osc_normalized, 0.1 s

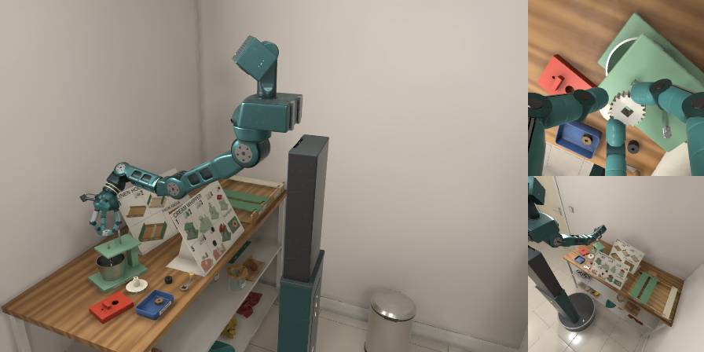R 663 64 1069, 6 23 -97, -25 -94 -24, 26, tips 0 -17 149, 21 12 151, -20 11 151. Base. Camera -343 1187 1861, 28 -89 -37, -95 -31 2

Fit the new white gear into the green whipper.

[0.001, -0.002, -0.004, 0.000, 0.000, 0.000, 0.86, 0.000, 0.000, 0.000, 0.000, 0.000, 0.000, 0.000, 0.000, 0.000, 0.000, 0.000, 0.000]
